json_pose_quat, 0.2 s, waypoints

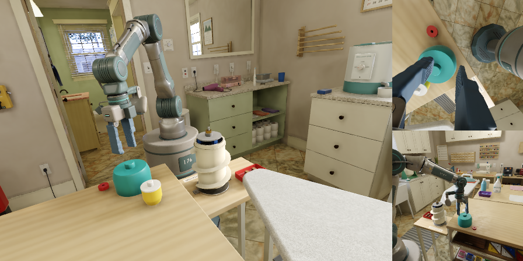R 321 -376 228, -1 4 -100, -43 90 4, 50. Camera 947 -611 481, -71 62 -34, 68 73 -9
{"arm": {"position": [0.321, -0.376, 0.228], "rotation": [0.000, 0.220, -0.975, -0.022], "gripper": 0.050}}

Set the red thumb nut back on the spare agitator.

{"arm": {"position": [0.299, -0.426, 0.200], "rotation": [0.003, 0.284, -0.959, -0.009]}}
